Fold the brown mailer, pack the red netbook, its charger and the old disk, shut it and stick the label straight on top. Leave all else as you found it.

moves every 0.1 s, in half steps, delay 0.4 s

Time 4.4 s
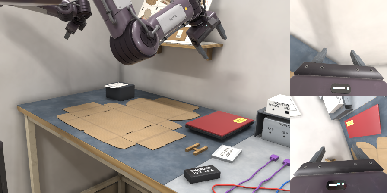C516 R565527527555568547441573464086e495516425 L408523626456543579545435561073e346481564

R479510491476458495500 L490548506490520517500
R482520477474464500494 L489558505484518513494
R483528466474470506500 L491566499477516512500
R484532461476476510495 L494566496475514508494
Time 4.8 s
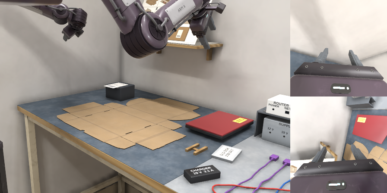C516 R561523534544569558476571434076e499513430 L407529629464537586567446551063e344476564

R487526464479484511500 L497558493478510505500
R490516472484492509500e556456483 L498548490479508502500
R490518472485494511500e582436446 L500542489481506501500
R490526461482496514494e582420446 L503544486478506500495
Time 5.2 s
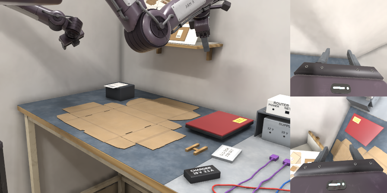C516 R558528528528580552492556418065e501511436 L405544630471548583577460550051e341482560

R485530454480498519500e575410456 L512552482471506499500
R481532449479502522495e563408469 L516556480467504499495
R477532451477506523500e548416486 L519550479466502497500
R474528459477510523494e537424506 L526540478468500496496
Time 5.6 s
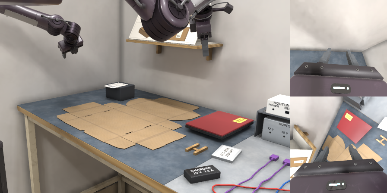C516 R555533522519588543493545411059e515499429 L406554628475560576580469551046e340491554

R473526468477514523500e528432521 L531530476470500495500
R473522477478518520494e520442533 L539518479472500495496
R474518485478520516500e513450542 L543508480472498495500
R474516494479520511494e508456551 L549498482474498494497
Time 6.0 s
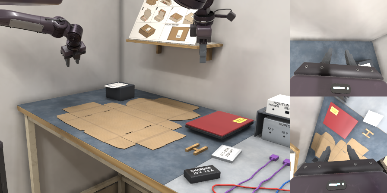C516 R551540512505596526483527405048e527481424 L410566624477578558581482556037e348506545

R473514503480522509500e503462559 L553488482476496495500
R475512513480526504494e496470569 L557476485476496495496
R478508525481526497500e489474578 L561466485478498494500
R479506533484526492495e483478579 L564456488480496493497
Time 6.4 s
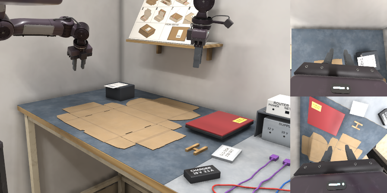C516 R545545509496599510467508406036e530469432 L420569620481590540580491560030e364515540

R479502543486526488500e476478582 L569446488482496493500
R481500547491522484495e473484585 L568442487484498492497
R483496548495518483500e470484573 L562442487486498493500
R488496538498514486500e474484561 L550448490491498493500
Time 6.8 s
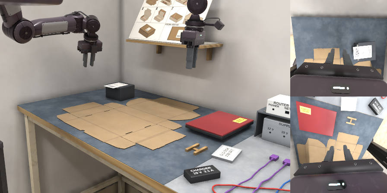C516 R541547513497600498450497413025e529464442 L432563617484595525578497562023e379516539

R491496525498510490500e476486545 L534462492494498496500
R493496514500506494500 L518478492497498497500
L507490495
hold
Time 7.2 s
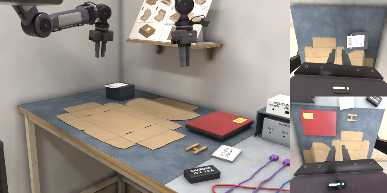C516 R538548525508599491436499423020e523459460 L448550616490599512577500564020e398511541

R498498496
hold
hold
hold
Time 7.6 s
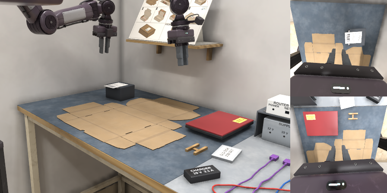C516 R537547527511599491434500425020e521458463 L451547615491599511576500565020e401509541

R498498494 L497496497
L496496495
R498498494 L498496494
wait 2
L482524488512500486500
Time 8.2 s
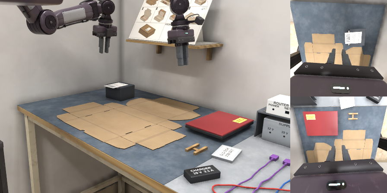C516 R537547527511599491434500425020e521458463 L450547615491599511576500565020e401509541

L465548478524500470500
L455554471528500464500
L456548473529500466500
L461542475526500469500
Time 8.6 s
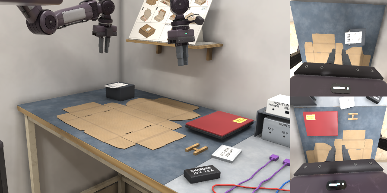C516 R537547527510599491434500425020e522458463 L449549614495599514576494565020e398512538

L470536480521502474500e400512458
L479526487516502480500
L488516492510500487500
L493506494
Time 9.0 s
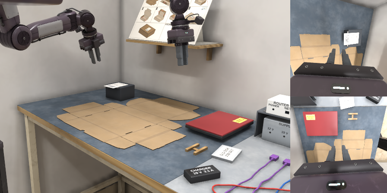C516 R537547526511599491434500425020e522458463 L440560608519592535570462560020e374523522

hold
hold
hold
L499498498502500499500
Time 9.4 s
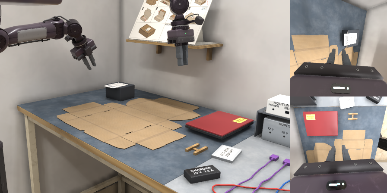C516 R537547527511599491434500425020e521458463 L437565607528586542566450556020e362524517

L504496498
L515492500503502497500
L531484502506506493500
L549476503507510491500e509494527
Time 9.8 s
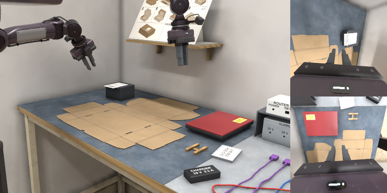C516 R537547527511599491434500425020e521458463 L437565607528586542566450556020e362524517

L564470503509512485500e508492536
L578464500510514483500e509492537
L587456496514518481500e512488543
L596450492515520479500e511484547
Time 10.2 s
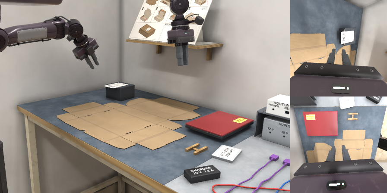C516 R537547527511599491434500425020e521458463 L444562608534583544566445551020e363523520

L601448483513522475500e513480551
L603446476513526475500e514478555
L600446469513530475500e513472557
L595450462511532476500e512468560
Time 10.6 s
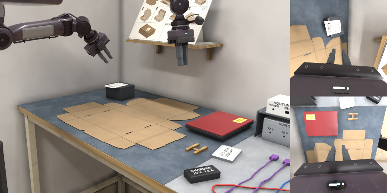C516 R537547527511599491434500425020e521458463 L463553608551572546563432537020e364520528

L585454455511532476500e511462563
L571464453508534477500e507458562
L555472451507536480500e506452560
L537482454504536483500e502448558
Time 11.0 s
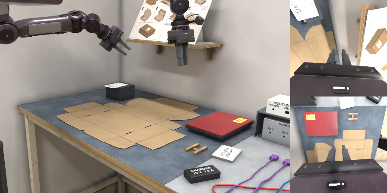C516 R537547527511599491434500425020e521458463 L486542602573557539555418517020e366515541

L520492459503536486500e501444554
L499504466501536491500e498442551
L481514475496532495500e496440547
L466524482490530502500e498440542
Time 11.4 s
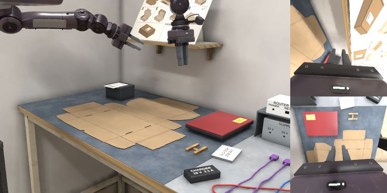C516 R537547527511599491434500425020e522458463 L499536592588543521544410500020e365504553

L456534488484526509500e505444537
L450546490478520520500e513448531
R498498496 L449560493473512535500e529452529
L453568496468502548500e546456526
